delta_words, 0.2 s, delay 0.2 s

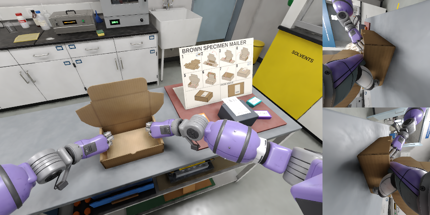R -22 533 387, -23 67 71, -96 -1 -29, 5, tips 13 42 123, 20 62 123, 4 62 124, -13 62 122. L -247 532 319, -19 67 72, -96 2 -28, 5, tips 13 -42 123, 21 -62 123, 4 -62 123, -13 -63 121. Base. Head -17 46. Camera 560, 0 72 70, 100 0 0

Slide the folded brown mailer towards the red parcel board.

R left 1 down 6 near 2 tipaway 1 ccw 2 tipleft 1 close 5t503517493i500498500m500497499r500498499 L right 1 down 6 away 1 tipaway 1 cw 1 close 5t503484493i500502500m500503499r500501499 B500452500 E500500
